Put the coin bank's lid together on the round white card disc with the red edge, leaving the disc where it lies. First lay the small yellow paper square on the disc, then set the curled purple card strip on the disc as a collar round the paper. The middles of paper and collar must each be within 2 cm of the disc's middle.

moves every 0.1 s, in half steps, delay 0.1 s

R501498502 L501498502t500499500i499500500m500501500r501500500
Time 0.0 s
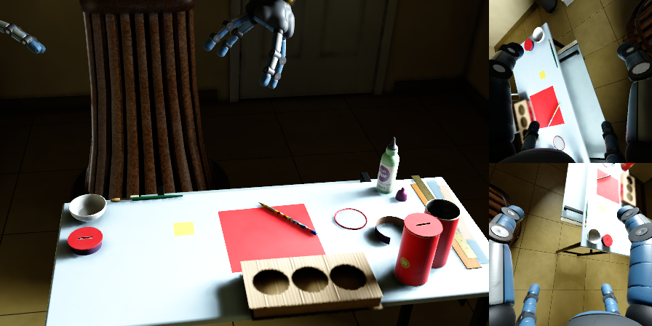C534 R367658583566574485466510406195t500390679i609500679m500609679r391500679e341619695 L503660600449579466453507588196t500610679i610500679m500390679r390500679e489621713

L493494485501496497500t500494500i494500500m500506500r506500500
L481488462501492491500t500488500i488500500m500512500r512500500
L469482439502488487500t500489500i488500500m500512500r512500500
L461478422503482484500t500491500i489500500m500511500r511500500
L458474413503480484500t500494500i489500500m500511500r511500500
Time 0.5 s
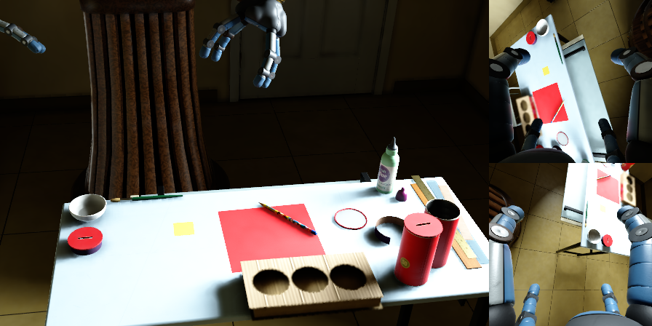C534 R368658583566574485466510406195t500390679i609500679m500609679r391500679e341619695 L500658592456583465448508585178t500599679i599500679m500401679r401500679e489621709

L458474413503480484500t500495500i489500500m500511500r511500500
L458474413503480482500t500495500i489500500m500511500r511500500
L458474413501482483500t500493500i489500500m500511500r511500500
L458474411501482485500t500492500i489500500m500511500r512500500
L458474413502480487500t500491500i488500500m500512500r512500500
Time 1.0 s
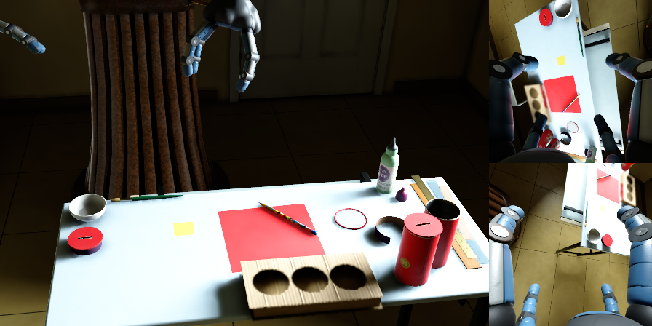C534 R367658582566574485466510406195t500390679i609500679m500609679r391500679e341619695 L489652567476589462435515575153t500590679i583500679m500417679r417500679e485620691

L458474413503480489500t500491500i488500500m500512500r512500500
L460474412503480489500t500491500i488500500m500512500r512500500
L460474412503482491500t500491500i488500500m500512500r512500500
L461474414504482492500t500491500i488500500m500512500r512500500
L465478425504486494500t500490500i488500500m500512500r512500500
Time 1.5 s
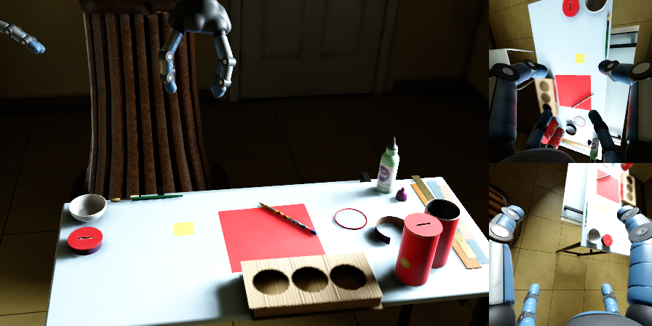C534 R367658582566574485466510406195t500390679i609500679m500609679r391500679e341619695 L478645541492592462424519562121t500575679i565500679m500435679r435500679e478613667

L474482441506488498500t500488500i488500500m500512500r512500500
L486488465504492501500t500488500i487500500m500512500r512500500
L496492487t500488500i487500500m500513500r513500500
Lt500487500i487500500m500513500r513500500
Lt500487500i487500500m500513500r513500500
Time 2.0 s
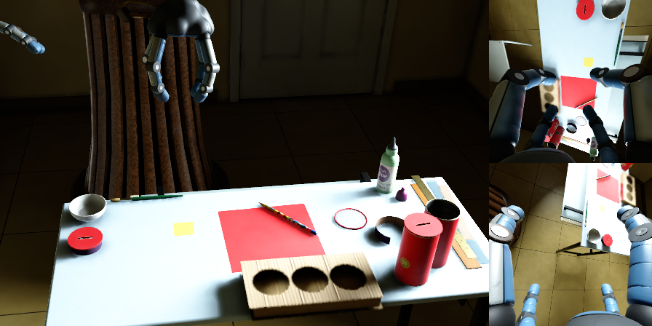C534 R367658582566574485466510406195t500390679i609500679m500609679r391500679e341618695 L472641527498594466419518556083t500556679i545500679m500454679r454500679e473604652

Lt500487500i487500500m500513500r513500500
Lt500487500i489500500m500511500r511500500
Lt500487499i494500499m500506499r506500499
L503500503t500487499i496500499m500504499r504500499
Lt500497498i493500497m500507497r507500497
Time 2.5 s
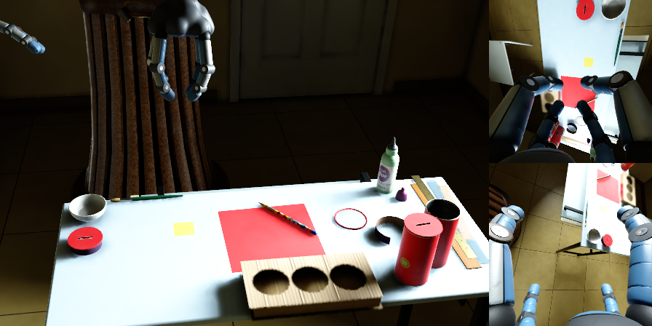C534 R367658582566574485466510406195t500390679i609500679m500609679r391500679e341619695 L472642527498594466419518556049t500538679i531500679m500469679r469500679e473604652

Lt500493496i483500493m500517493r517500493
Lt500497501i500500501m500500501r500500501
Lt500494499i495500498m500505498r504500498
R501500504 Lt500489495i488500493m500512493r512500493
R501504504 L501502504t500501501i506500502m500494502r494500502
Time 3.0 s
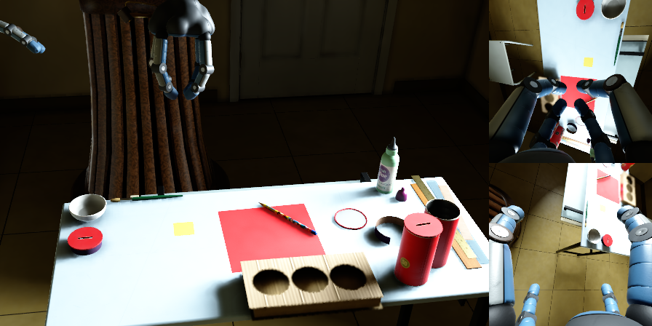C534 R367658582566574485466510406195t500390679i609500679m500609679r391500679e341619695 L472642527498594466419518556030t500527677i522500676m500478676r478500676e473605652

R503512503e504514494 L501512504e494510496
R503520503e504528494 L501522504e494522496
R501528504e504536494 L503528501e498532494
R501536502e504540494 L504534501e501536496
R503544501e505542496 L503544503e499540498
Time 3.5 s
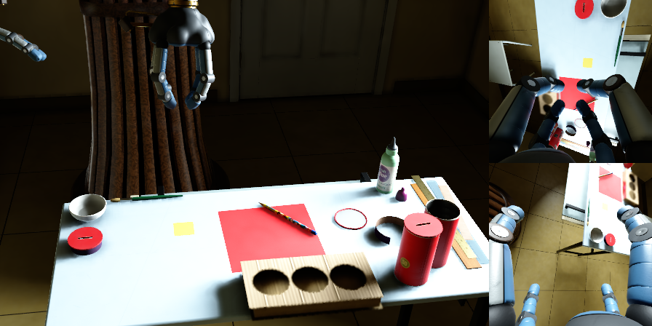C534 R367664583566574485466510406195t500390679i609500679m500609679r391500679e340623695 L472647527498594466419518556038t500529679i528500679m500471679r472500679e473609652

R503550503e505542496 L501552504e500540500
R501544504e505542496 L501546502e501538497
R501538504e505542496 L503538501e501538496
R503540503e505542496 L503538503e499538496
R503538501e504542494 L501538504e499538496
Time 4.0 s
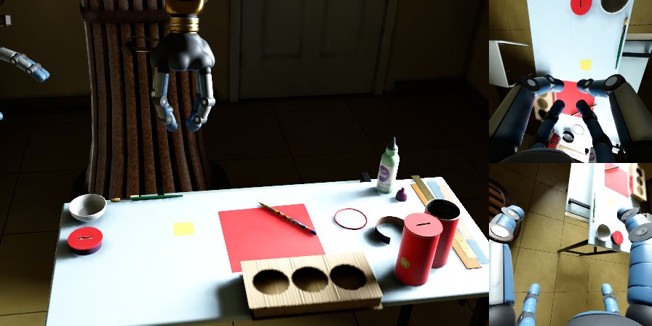C534 R367677583566574485466510406195t500390679i609500679m500609679r391500679e340635696 L472660527498594466419518556038t500529679i529500679m500471679r471500679e473621652

R501536502e504542494 L501538504e501538496
R501540504e505542496 L501540502e501538496
R503538503e505542496 L503540501e501538496
R501538502e504542494 L503538501e499538496
R501538502e504542494 L501538504e499538496
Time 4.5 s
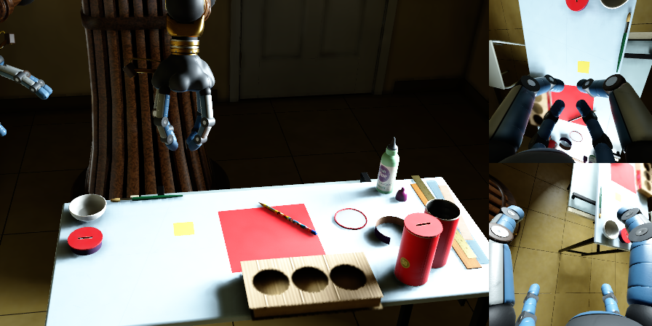C534 R367689582566574485466510406195t500390679i609500679m500609679r391500679e340646696 L472672527498594466419518556038t500529679i529500679m500471679r471500679e473632652

R503536503e505542496 L501536504e501538496
R503538503e505542496 L501538502e501538496
R501540504e505542496 L503540501e499538496
R501538502e504542494 L503538503e499538496
R501538502e504542494 L501538504e501538496
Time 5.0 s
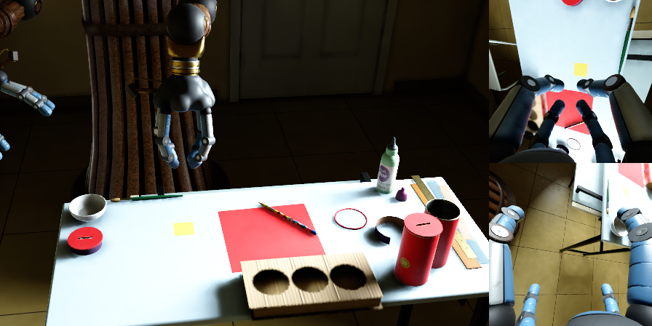C534 R367700583566574485466510406195t500390679i609500679m500609679r391500679e340657696 L472683528498594466419518556038t500529679i529500679m500471679r471500679e473643652

R503538503e505542496 L501540502e501538496
R503538503e505542496 L501538502e501538496
R501536502e504542494 L503536501e499538496
R501538502e504542494 L503538501e499538496
R503540503e505542496 L501540502e501538497
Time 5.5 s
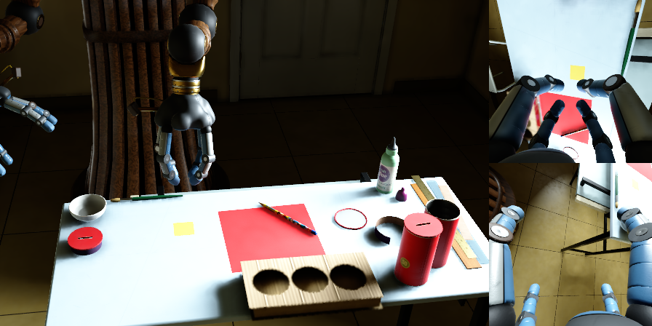C534 R367711582566574485466510406195t500390679i609500679m500609679r391500679e341668695 L472694527498594466419518556038t500529679i529500679m500471679r471500679e473655652

R503540503e503542497 L501540504e501538497
R501538502e503542495 L501538504e499538498
R501536502e504542494 L501534502e499538496
R501530502e504542494 L503530501e500536494
R501522502e504536494 L503522501e500532494
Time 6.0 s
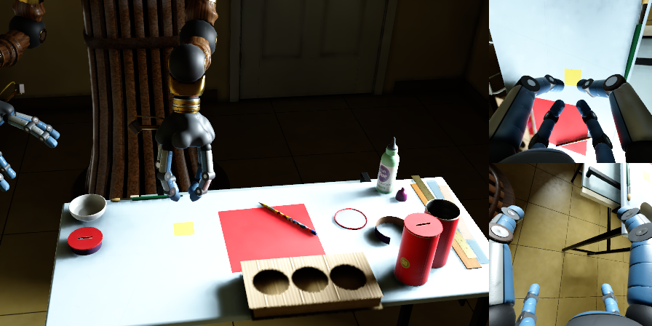C534 R367722583566574485466510406195t500390679i609500679m500609679r391500679e341680695 L472705528498594466419518556038t500529679i529500679m500471679r471500679e473666652

R503512503e505522496 L501514502e498518494
R503504503
hold
hold
hold
hold
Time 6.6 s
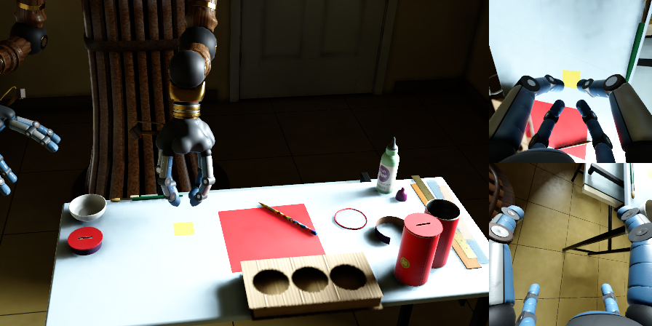C534 R367724583566574485466510406195t500390679i609500679m500609679r391500679e341685695 L472708528498594466419518556038t500529679i529500679m500471679r471500679e473671652

L503504491508500499500
L503512476516500497500
R501500502 L501520466522502497500
L502528461524502496500
L503532463524500496500
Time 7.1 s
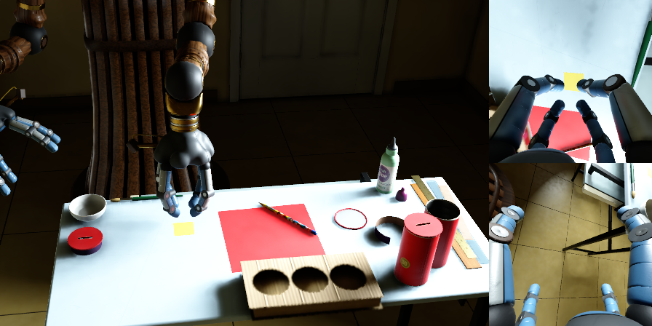C534 R367725582566574485466510406195t500390679i609500679m500609679r391500679e341685695 L472712522499598479420512559038t500529679i529500679m500471679r471500679e472664642

L503536470520500497500
L502534480513500500500
L502528493506500500500
L502520499
L501514502
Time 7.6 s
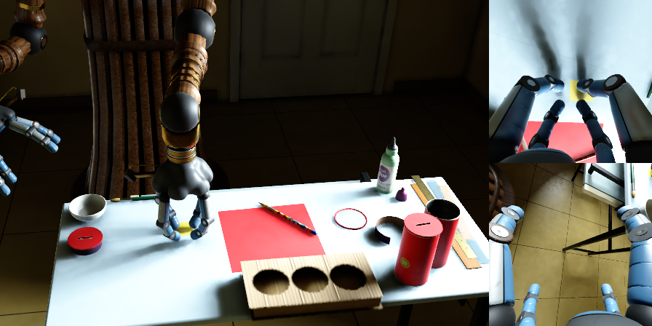C534 R367725582566574485466510406195t500390679i609500679m500609679r391500679e340685695 L473721516501600493420505560038t500529679i529500679m500471679r471500679e473648626

hold
hold
L503510501t500501501
hold
hold
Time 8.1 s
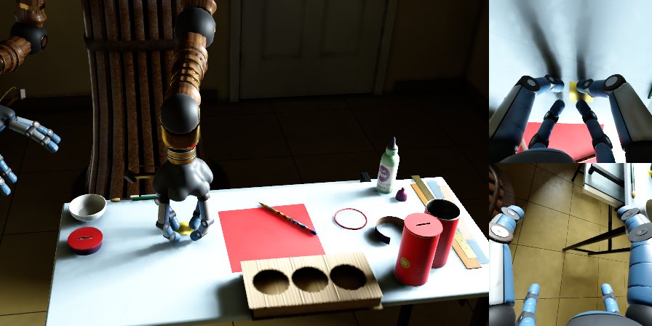C534 R367725583566574485466510406195t500390679i609500679m500609679r391500679e341685695 L473722516501600493420505560037t500528678i529500679m500471679r472500678e473647625

Lr499500501
hold
Lt500499501i498500500m500502500r501500501
Lt500497501i495500500m500505500r504500501
Lt500496500
L501510504t500496500i495500500m500505500r504500500
Lt500496500i495500500m500505500r504500500
Lt500497501i495500500m500505500r504500501
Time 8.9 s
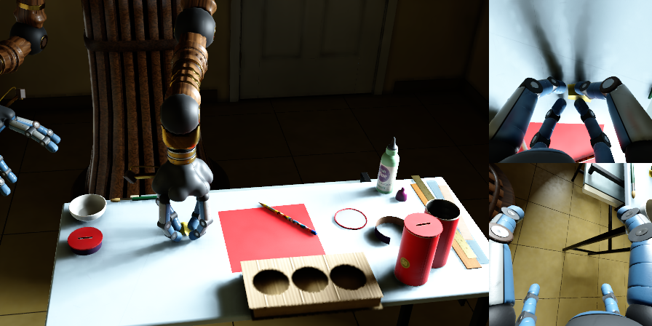C534 R367725583566574485466510406195t500390679i609500679m500609679r391500679e341685695 L473722516501600493420505560028t500523678i524500679m500476679r476500678e473647625

Lt500497501i495500500m500505500
Lt500497501i495500500m500505500r503500501
L501510504t500497501i495500500m500505500r504500501
Lt500496501i494500500m500506500r504500501
Lt500497501i494500500m500506500r504501501
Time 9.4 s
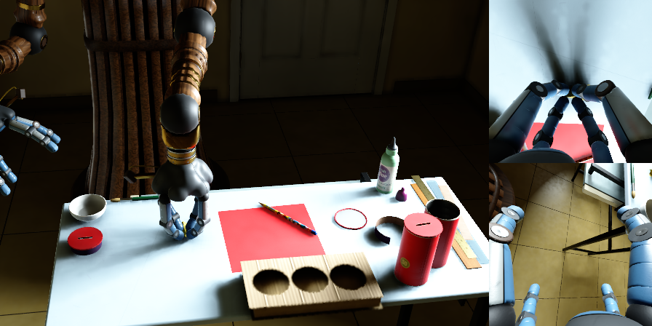C534 R367725583566574485466510406195t500390679i609500679m500609679r391500679e341685695 L473722516501600493420505560013t500516678i517500679m500483679r484499678e473648625

Lt500496500i494500499m500506499r504501500
Lt500496500i494500499m500506499r504501500
Lt500495500i493500499m500507499r500501500
Lt500500499i493500499m500507499
Lt500501499i491499500m501509500
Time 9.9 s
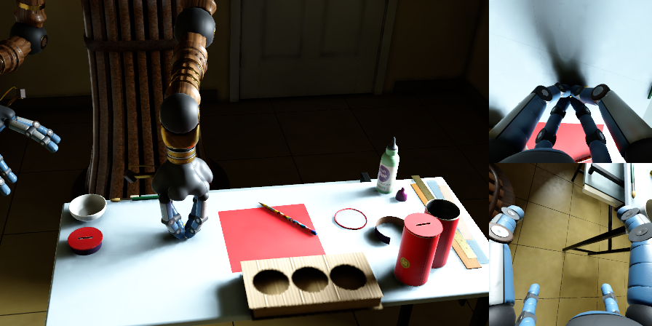C534 R367725583566574485466510406195t500390679i609500679m500609679r391500679e341685695 L472721516501600493420505560006t500512680i512501680m499487680r487499680e473648625

Lt500495498i493499496m501508496r507501497
L502512506t500490496i488498492m502512492r513499494
L500512506t500485493i483497487m502517487r518499490
Li481498488m502518488r517500491
hold
Li482499489
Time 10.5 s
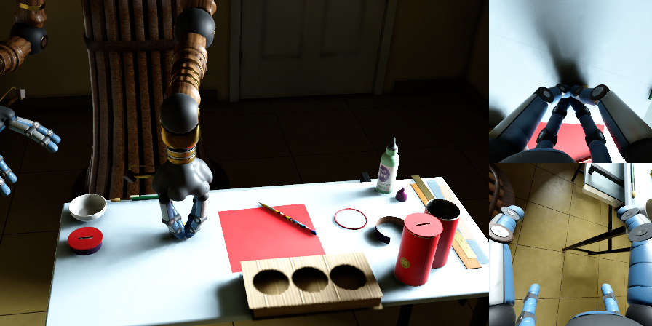C534 R367725583566574485466510406195t500390679i609500679m500609679r391500679e341685695 L472721516501600493420505560003t500511679i510501680m498489680r488499679e473648625

hold
L504506505
L513492508496500501500
L527472512492500501500
L545450515485498501500
L561438518481496500500
L578442525477496499500
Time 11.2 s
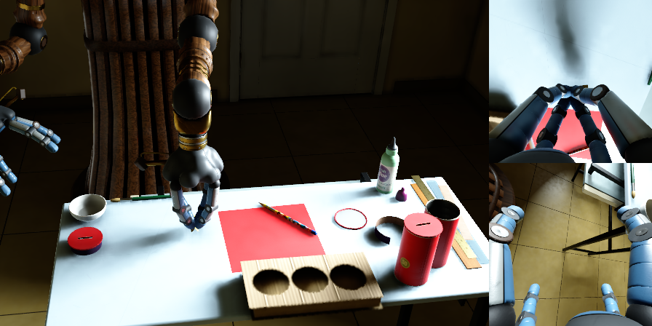C534 R367725582566574485466511406195t500390679i609500679m500609679r391500679e341685695 L480714517501599485419510558003t500512679i510501680m499489680r488499679e474654631

L590452525474494498500
L599466526475494496500
L602474527477494495500
L602482529482492496500
L604486526485492494500
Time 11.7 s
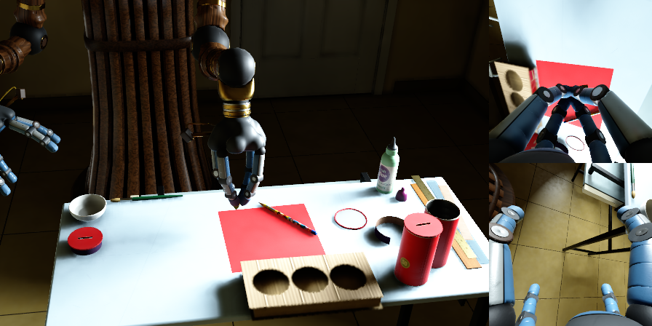C534 R367725583566574485466510406195t500390679i609500679m500609679r391500679e341685695 L505703523505593463417524550003t500512679i510501680m499489680r488499679e481667646

L604492526490492495500
L604494526494494496500
L603498525501494496500
L603504525503492497500
L601508525505492496500
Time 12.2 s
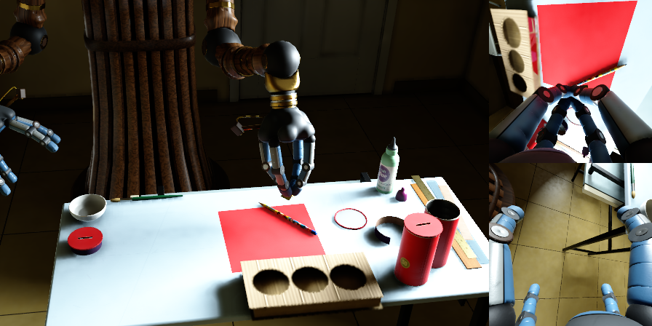C534 R367725583566574485466510406195t500390679i609500679m500609679r391500679e341685695 L534702530511590459415530544003t500512679i510501680m499489680r488499679e489671651

L601512525508492497500
L599516524510492499500
L596516523510494499500
L580514520508494499500
L560512516506496500500
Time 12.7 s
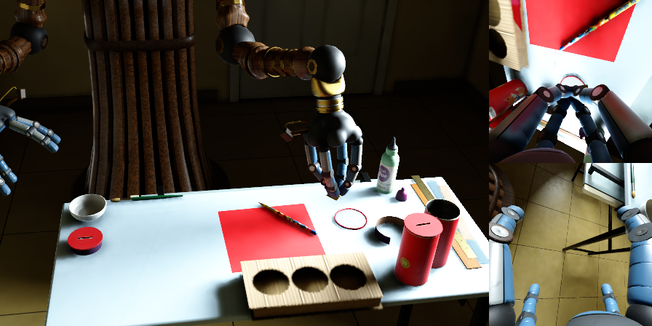C534 R367725583566574485466510406195t500390679i609500679m500609679r391500679e341685695 L561706536514593467413527540003t500512679i510501680m499489680r488499679e499667647

L531506511504498499500
hold
L498496501
hold
hold
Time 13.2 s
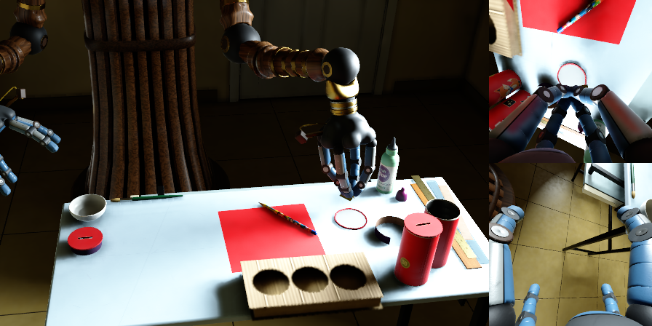C534 R367725583566574485466510406195t500390679i609500679m500609679r391500679e341685695 L567708538515594470412527540003t500512680i510501680m499489680r488499679e502665645

hold
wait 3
L502502493508500504500
L504510482515500508500
L506518475518500511500
L510524473523500513500
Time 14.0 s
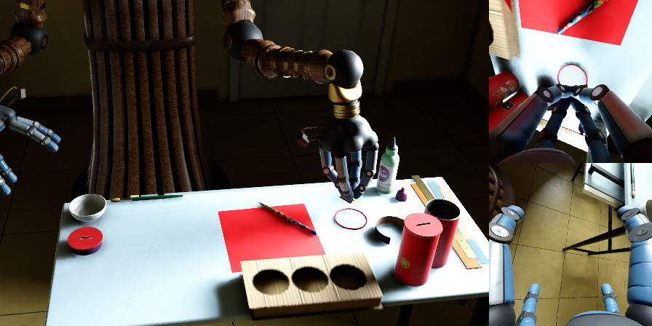C534 R367725583566574485466510406195t500390679i609500679m500609679r391500679e341685695 L567709536512596475412522541003t500512679i510501680m499489680r488499679e504661640

L508530474523500511500
L506534479518500509500
L503532491511500507500
L501522497
L499512503500500500500t500493495i489499492m501512492r510501493
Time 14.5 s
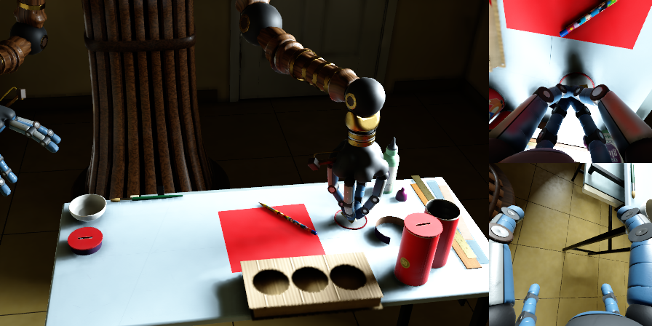C534 R368725582565574485466510406195t500390679i609500679m500609679r391500679e341685695 L569717530503600492410506544003t500512679i510501680m499489680r488499679e515642625

Lt500503498i502499496m501499496r499501497
Lt500511501i512499500m501488500r491501500
Lt500510500i511499499m502489499r490501500
Lt500508501i511499501m501489501r491501502
Lt500502500i504500500m501496500r496500501
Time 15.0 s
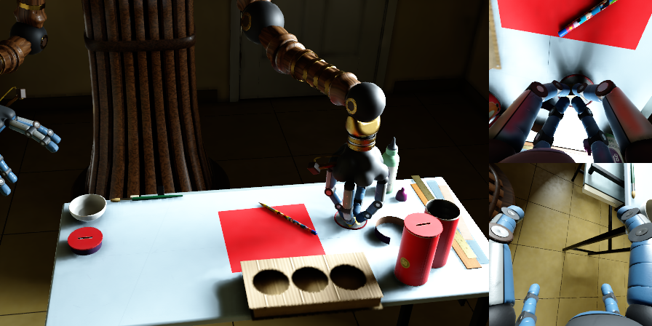C534 R368725583566574485466510406195t500390679i609500679m500609679r391500679e341685695 L569720530502600493410505544019t500520679i518500679m500482679r482500678e515642625

Lm500499500
Lt500499500
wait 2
L503480501
L506462500496500499500
L516444497491500497500
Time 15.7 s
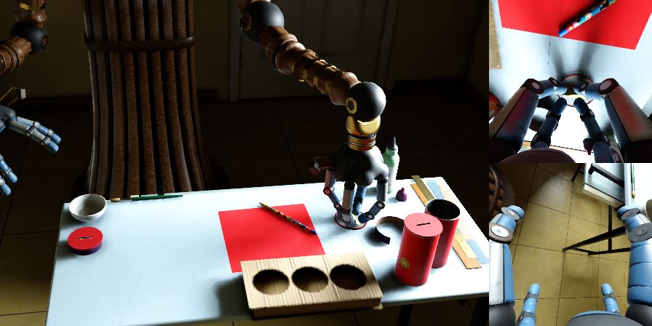C534 R368725583566574485466510406195t500390679i609500679m500609679r391500679e341685695 L569720530502600493410505544025t500522679i522500679m500478679r478500679e515642625

L523436494484500495500
L535442490477498493500
L541460490473498490500
L544472487472500491500
L542482488473500490500
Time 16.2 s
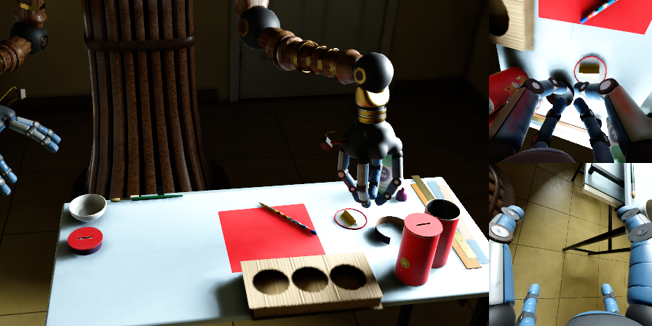C534 R367725583566574485466510406195t500390679i609500679m500609679r391500679e341685695 L577704527508597476411518541025t500522679i522500679m500478679r478500679e513648630

L535490490476500491500
L526496496481500494500
L515496499
hold
hold
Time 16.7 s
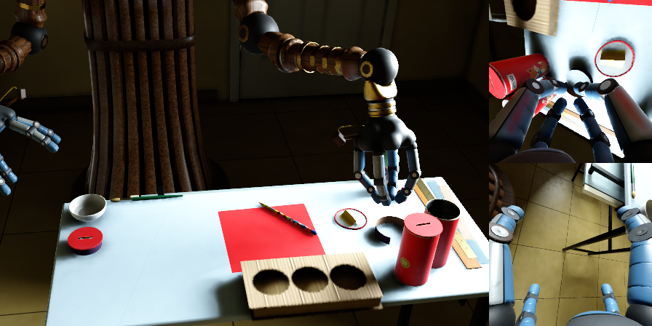C534 R368725583566574485466510406195t500390679i609500679m500609679r391500679e341685695 L585702524514590459412530537025t500522679i522500679m500478679r478500679e513653635

hold
L487516479497500499500
L478536459
L479554463499500498500
L486566477
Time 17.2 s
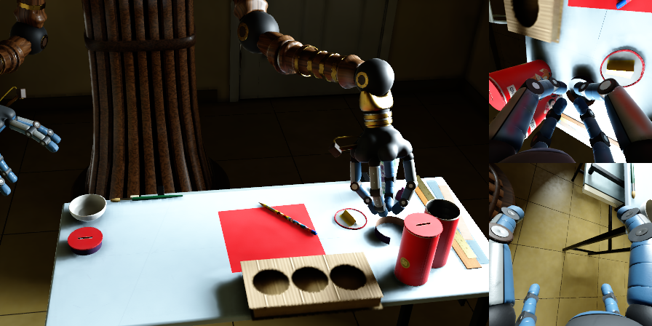C534 R368725583565574485466510406195t500390679i609500679m500609679r391500679e341685695 L583707518514590458412531537025t500522679i522500679m500478679r478500679e513652633

L493560492
L498544501
L499524504
L499506503
hold
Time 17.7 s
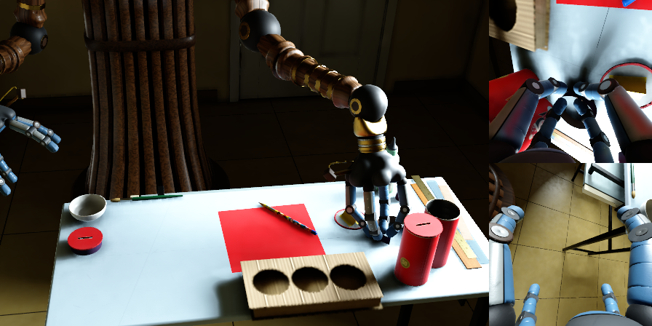C534 R368725583565574485466510406195t500390679i609500679m500609679r391500679e341685695 L582719516515590458412531537024t500522679i522500679m500478679r478500679e514650632

Lt500497500i497500500m500503500r503500500
L501500502t500494500i495500500m500505500r505500500
Lr505500500
Lt500494500i495500500m499505500r506500500
Li495500500m499505500r506500500
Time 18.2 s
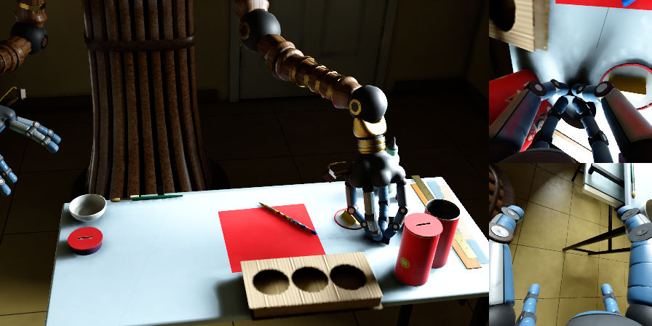C534 R368725583566574485466510406195t500390679i609500679m500609679r391500679e341685695 L582720516515590458412531537016t500517679i519500679m501481679r481500679e514651632

L499498503t500499499i499500499m500501499r502500499
Lt500495498i494500497m500506497r506500497
Lt500492496i490500495m500510495r510500494
Lt500491495i488500494m500512494r512500493
Lr511501494
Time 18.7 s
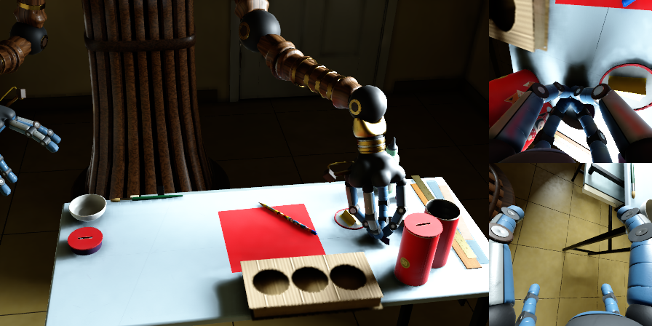C534 R368725583566574485466510406195t500390679i609500679m500609679r391500679e341685695 L582720516515590458412531537004t500511678i512500677m500488677r487498678e514651633

L501500502t500493496
L501502502
hold
L499500503
hold
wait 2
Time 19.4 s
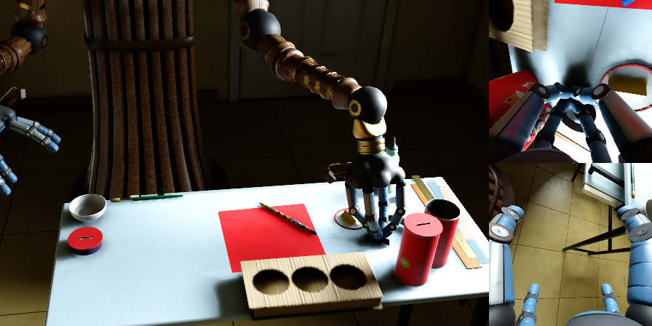C534 R368725583566574485466510406195t500390679i609500679m500609679r391500679e341685695 L581721516515590458412531537002t500510678i511501677m500489677r488498677e514651633

L499482503
L497464503
L491446505
L482436510500502500500
L461444522500504500500
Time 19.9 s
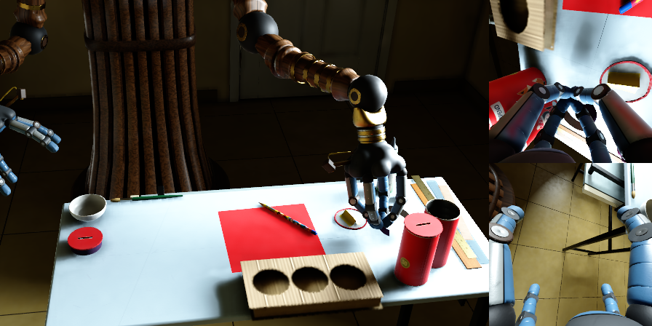C534 R368725583566574485466510406195t500390679i609500679m500609679r391500679e341685695 L580712516515590458412532537002t500510678i511501677m500489677r488498677e513652633

L440464535500506500500
L431486540501506502500
L430500538503506501500
L441508532503506501500
L456510525
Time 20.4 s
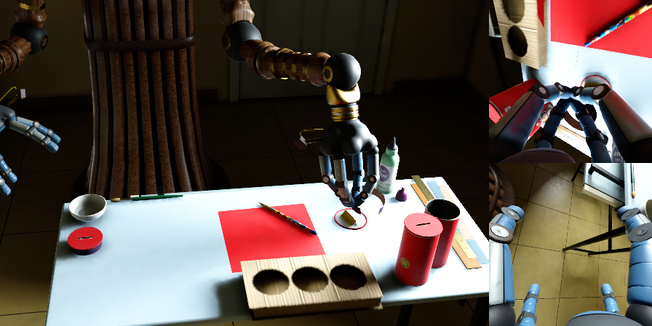C534 R367725583566574485466510406195t500390679i609500679m500609679r391500679e341685695 L565706524513590458414532541002t500510678i511501677m500489677r488498677e503662642

L475506515500502500500
L491500505500502500500
hold
hold
hold
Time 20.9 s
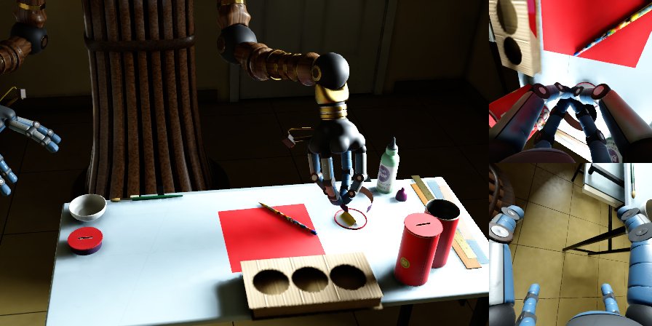C534 R368725583566574485466510406195t500390679i609500679m500609679r391500679e341685695 L559707528512590458415531542002t500510678i511501677m500489677r488498677e500666646

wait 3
L501518502
L500536500501500502500
L501546502
L501542502
L499534503
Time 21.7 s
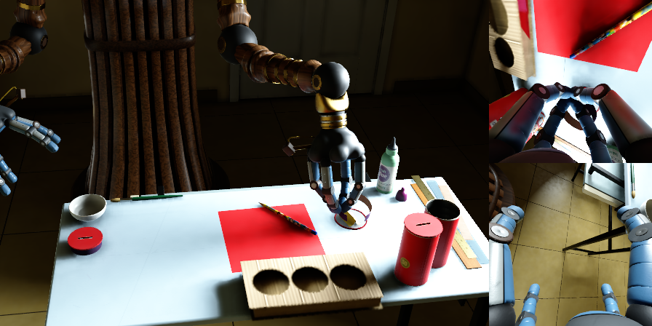C534 R367725583566574485466510406195t500390679i609500679m500609679r391500679e341685695 L559714527511590458415530543002t500510678i511501677m500489677r488498677e500666646

L499522503
L499510503t500497498i496499497m500504497r506502496
Lt500504500i504499500m500497500r498502499
L500496500t500509501i509499502m500492502r492502501
L501494502t500510502i509499503m501491503r492502502
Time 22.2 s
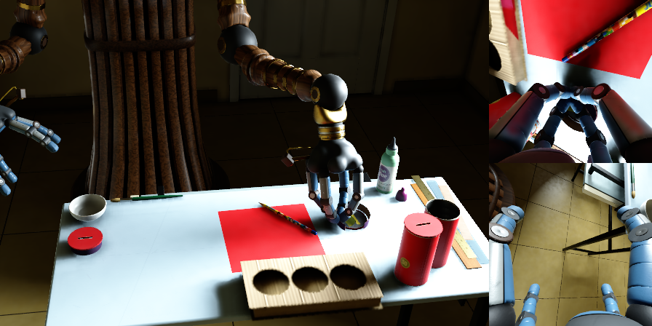C534 R368725583566574485466510406195t500390679i609500679m500609679r391500679e341685695 L559720527511590458415530543004t500511678i511501676m499488677r487498677e500667647

L499494503t500507501r493501502
L499494503t500502500i503500501m500497501r497501501
hold
hold
hold
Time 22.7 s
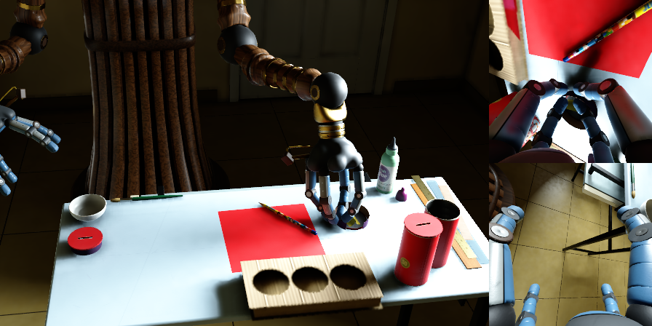C534 R367725583566574485466510406195t500390679i609500679m500609679r391500679e341685695 L559719528511590458415530543021t500521679i520500679m500480679r480500679e500667647

L501478502
L500454506t500503500i503500500m500497500r497500500
L500432519t500508500i509500500m500491500r492500500
L503420535t500514500i514500500m500486500r486500500
L505420553
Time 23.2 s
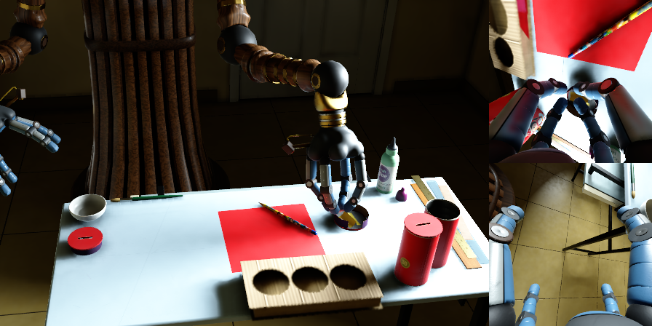C534 R368725582566574485466510406195t500390679i609500679m500609679r391500679e341685695 L559712528511590458415531543023t500522678i521500679m500479679r479500679e500667648

L506430568
L506450568
L506466555
L504484532
hold
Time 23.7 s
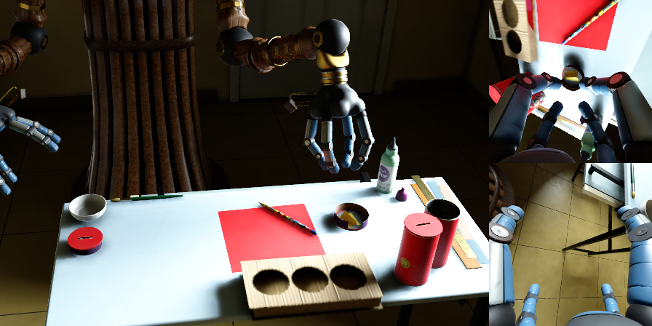C534 R367725583566574485466510406195t500390679i609500679m500609679r391500679e341685695 L560693545511590457415531543049t500535679i534500679m500466679r465500679e499671654

L501500502
hold
hold
hold
hold
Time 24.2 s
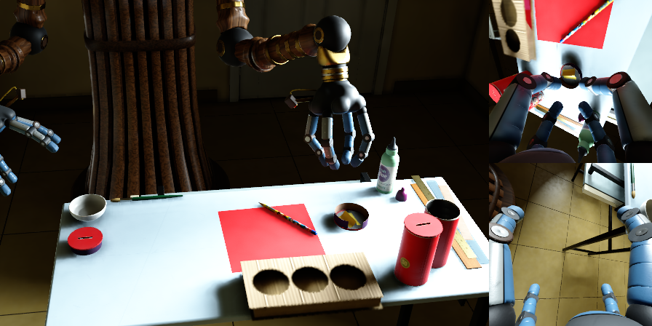C534 R368725583566574485466510406195t500390679i609500679m500609679r391500679e341685695 L560693546511590458415530543049t500535679i535500679m500466679r465500679e499671654

hold
hold
hold
hold
hold
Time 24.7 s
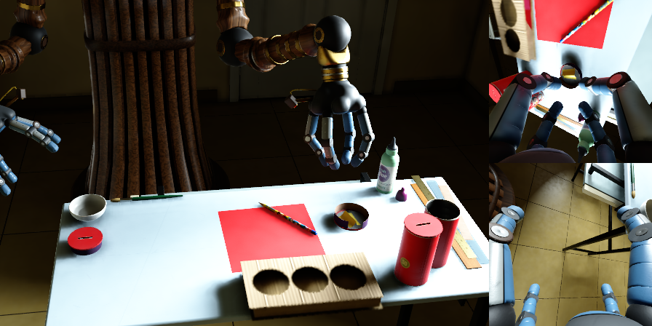C534 R368725583566574485466510406195t500390679i609500679m500609679r391500679e341685695 L560693546511590458415530543049t500535679i535500679m500466679r465500679e499671654

done
